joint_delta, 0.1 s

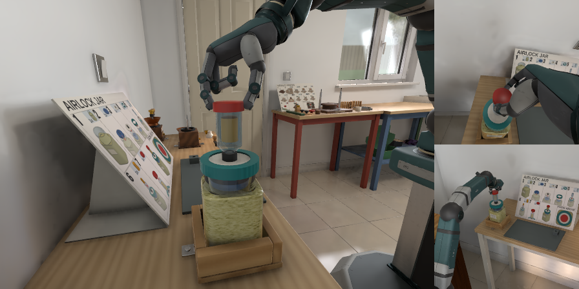R joints -10 31 65 38 43, 762 158 245, 19 45 -88, 92 -39 0, 26, tips 16 18 124, 16 73 125, 7 45 63. Torso joints 471. Camera 827 453 267, -15 -95 -28, -99 17 -4

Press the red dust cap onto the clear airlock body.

R500503508490500485t501519497i502482496m500499500
